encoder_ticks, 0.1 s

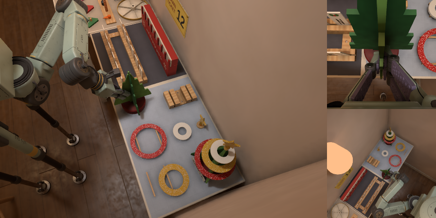R joints -51 106 58 145 87 100 -98, 563 -107 108, 53 2 -85, 4 -100 0, 4. Torso joints 515. Base. Camera 533 -574 859, 19 41 -89, 94 -34 4
1471,3254,2710,3695,3037,3182,934,4,515,0,0,2048

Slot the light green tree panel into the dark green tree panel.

1471,3254,2711,3696,3038,3181,933,33,515,0,0,2048
